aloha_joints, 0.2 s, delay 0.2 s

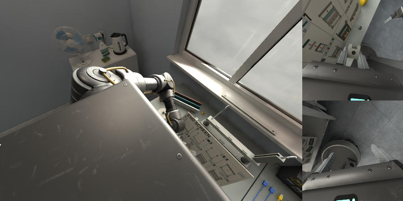R joints 14 48 -117 81 7 -31 149, 60 -402 654, 0 0 -100, -71 -71 1, 110. L joints 56 16 -119 114 -23 -48 -102, 274 -19 883, 11 -49 -87, -97 -22 0, 28. Torso joints 925. Base. Head 55 57. Camera 91 57 1608, 32 45 -83, 82 -58 0
[0.971, 0.275, -2.084, 1.987, -0.403, -0.831, -1.785, 0.25, 0.244, 0.837, -2.043, 1.407, 0.126, -0.547, 2.602, 1.00, 0.925, 0.000, 0.000, 0.000, 0.957, 0.988]

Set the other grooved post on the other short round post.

[1.147, 0.283, -2.040, 2.124, -0.592, -0.788, -1.560, 0.00, 0.244, 0.836, -2.043, 1.405, 0.126, -0.545, 2.602, 1.00, 0.926, 0.000, 0.000, 0.001, 0.957, 0.988]
